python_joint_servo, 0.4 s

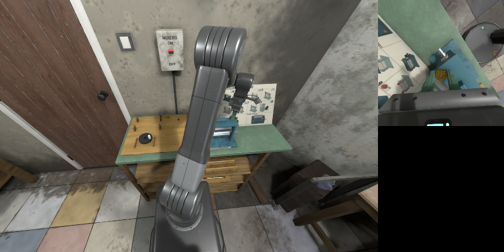R joints 32 36 77 0 67 -89, 471 -332 187, 0 0 -100, -84 55 0, 29. Torso joints 459. Base. Head -5 44. Camera -87 -9 684, 71 -7 -70, -9 -100 0
arm.servo_j([0.555, 0.624, 1.350, -0.001, 1.164, -1.548])
arm.gripper.move(0.029)
torso.move(0.459)
base.move(0.000, 0.000, 0.000)
head.move(-0.092, 0.775)

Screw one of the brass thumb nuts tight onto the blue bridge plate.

arm.servo_j([0.556, 0.623, 1.352, -0.002, 1.165, -0.749])
arm.gripper.move(0.000)
